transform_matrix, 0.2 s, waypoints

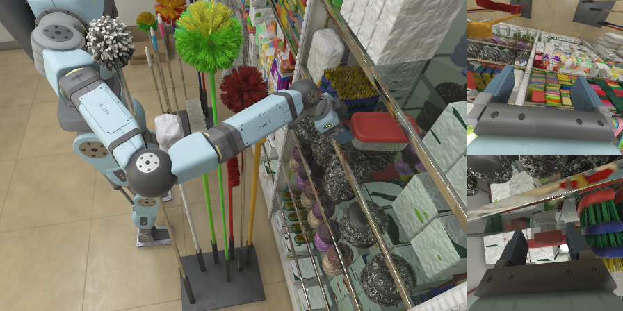R 753 -511 1311, 72 -13 -68, 18 98 0, 64. L 505 -85 1627, 0 0 -100, 0 100 0, 94. Camera 366 -1038 1973, 10 59 -80, 99 -17 0
right matrix: -0.667 0.182 0.722 0.753 0.123 0.983 -0.134 -0.511 -0.734 0.000 -0.679 1.311; gripper: 0.064
left matrix: -1.000 -0.001 0.000 0.505 -0.001 1.000 -0.001 -0.085 0.000 -0.001 -1.000 1.627; gripper: 0.094

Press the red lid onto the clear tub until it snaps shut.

right matrix: -0.666 0.192 0.721 0.766 0.129 0.981 -0.142 -0.512 -0.735 -0.002 -0.678 1.305
left matrix: -1.000 -0.001 0.000 0.503 -0.001 1.000 -0.001 -0.086 0.000 -0.001 -1.000 1.628
